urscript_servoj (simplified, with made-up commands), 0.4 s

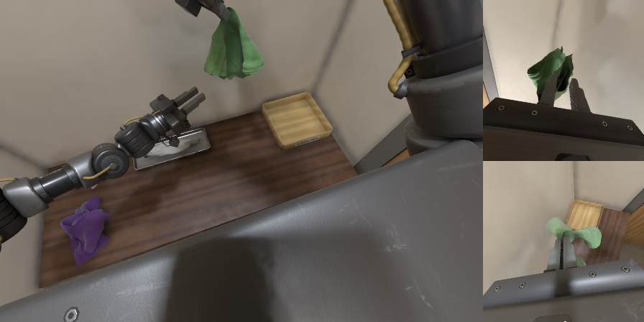R joints 132 -13 -138 82 -78 25 -134, 603 -155 552, 31 -57 -76, -88 -48 0, 2. L joints 54 27 -90 94 17 5 59, 571 -54 371, 40 -91 8, 91 40 -2, 24. Torso joints 945. Base. Camera 110 -21 820, 43 -16 -89, -34 -94 0
right: servoj([2.3036, -0.2251, -2.4034, 1.4346, -1.3615, 0.4436, -2.3375])
right: rq_move(250)
left: servoj([0.9425, 0.4755, -1.5694, 1.6476, 0.3025, 0.0938, 1.0214])
left: rq_move(200)
set_torso([0.945])
set_base([0.000, 0.000, 0.0000])

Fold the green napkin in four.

right: servoj([2.3378, -0.2205, -2.3697, 1.5227, -1.3588, 0.4493, -2.2685])
right: rq_move(248)
left: servoj([0.8328, 0.4262, -1.5407, 1.4907, 0.4220, 0.3782, 1.0095])
set_base([0.000, 0.000, 0.0003])
